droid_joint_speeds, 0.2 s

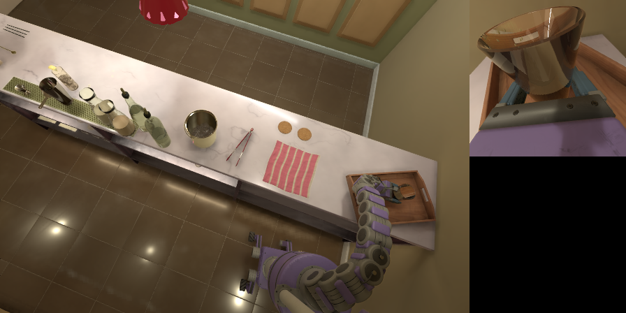R joints 44 31 -17 10 -84 24 -49, 605 -506 76, -4 -96 -29, -100 5 -1, 80. Torso joints 328. Base. Camera 158 462 1339, 34 3 -94, 21 -98 5

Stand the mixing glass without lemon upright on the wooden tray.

[-0.01, 0.01, 0.01, -0.01, 0.00, 0.00, -0.02, 0.00, 0.000, 0.000, 0.000, 0.00]
